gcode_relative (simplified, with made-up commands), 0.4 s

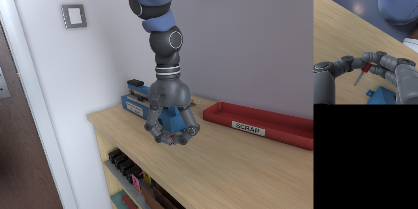R 579 -199 46, -4 -2 -100, -38 93 0, 0, tips 0 -12 158, 15 2 156, -15 19 160. Camera 263 -570 339, 56 75 -35, 77 -63 -10

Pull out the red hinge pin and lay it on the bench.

G91 G1 X-1.1 Y-6.4 Z-36.5 A0.7 B-0.1 C0.0 S0.0
M100 (thumb) 0.0 -0.5 0.9
M100 (index) 0.0 -0.9 -0.7
M100 (middle) 0.0 1.1 0.8
